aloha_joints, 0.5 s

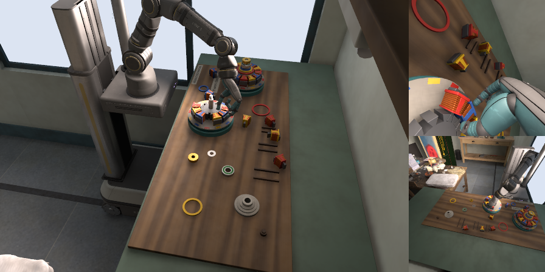R joints 3 20 -25 91 -20 50 2, 460 -251 92, -42 -29 -86, 85 -46 -26, 20, tips 13 16 104, 12 61 105, 5 37 53. Torso joints 446. Base. Camera 543 -1071 765, -13 71 -69, 98 18 0
[0.046, 0.342, -0.428, 1.591, -0.352, 0.866, 0.039, 0.25, 0.013, 0.016, 0.104, 0.012, 0.061, 0.105, 0.005, 0.037, 0.053, 0.446, 0.000, 0.000, 0.000]

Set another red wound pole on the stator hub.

[-0.204, 0.391, -0.496, 1.541, -0.542, 0.739, 0.793, 0.32, 0.013, 0.013, 0.104, 0.012, 0.066, 0.105, 0.005, 0.037, 0.061, 0.446, 0.000, 0.000, 0.000]
